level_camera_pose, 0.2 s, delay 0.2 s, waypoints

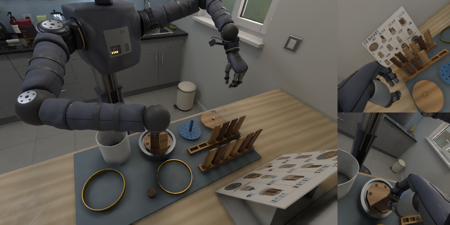R -33 471 404, 0 100 6, 1 -6 100, 3, tips 14 37 124, 23 56 125, 6 54 126, -10 43 56, -22 42 51. L 308 388 651, 0 100 0, -43 0 91, 17, tips 15 -31 124, 24 -63 126, 6 -63 126, -10 -40 66, -22 -39 60. Base. Camera 1530, 3 67 74, 100 -5 0
R492618351500600506501494600003t500500500i500500500m500500500r500500500l500500500 L577597413500600500457500591017t500500500i500500500m500500500r500500500l500500500 B500500500

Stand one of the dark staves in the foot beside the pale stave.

R492618351500600506500494600001t500508497i500496498m500495498l501498501 Lr500500501l501500501
